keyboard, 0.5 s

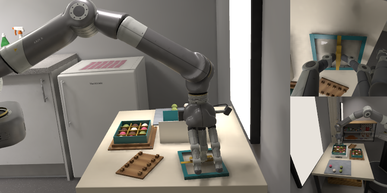R 139 479 934, 0 100 -4, 2 -4 -100, 12, tips 0 -19 176, 30 115 164, 0 16 178, -30 115 164. Base. Camera 515, -2 28 96, 100 9 0

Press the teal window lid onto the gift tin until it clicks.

> r14 x12 thumb 0 1 0 index 0 -12 7 ring 0 -12 7
